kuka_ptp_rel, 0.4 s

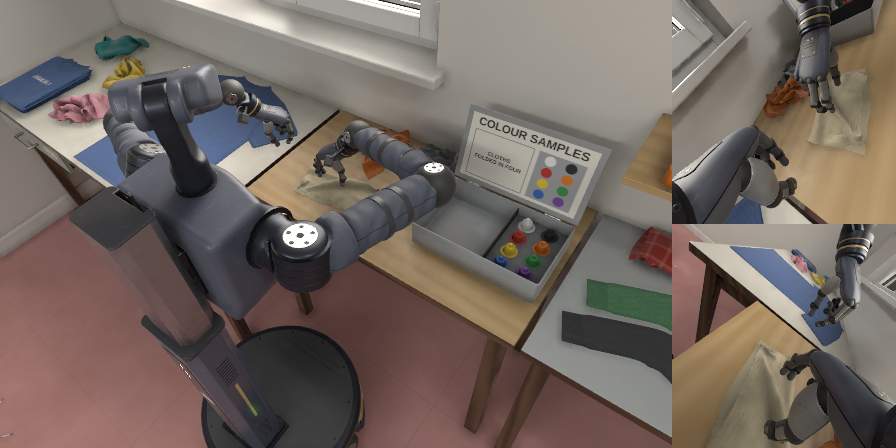R joints 83 19 -97 90 97 -45 -23, 489 78 51, 0 1 -100, 4 100 1, 66, tips 15 6 124, 24 87 125, 6 87 125, -10 40 66, -21 39 59. L joints 58 72 -61 114 82 -54 -1, 498 272 102, 1 -1 -100, -76 65 -2, 9, tips 15 -30 124, 15 -64 125, 6 -44 74, -10 -40 66, -21 -39 59. Torso joints 601. Base. Camera -259 -649 1006, 47 47 -75, 61 -79 -11

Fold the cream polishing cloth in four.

R: PTP_REL {A1 -0.70, A2 1.34, A3 0.06, A4 -0.52, A5 0.97, A6 -0.04, A7 -2.53}
R: GRIP(71.5)
L: PTP_REL {A1 -0.06, A2 0.01, A3 -0.04, A4 0.01, A5 -0.06, A6 0.08, A7 0.01}
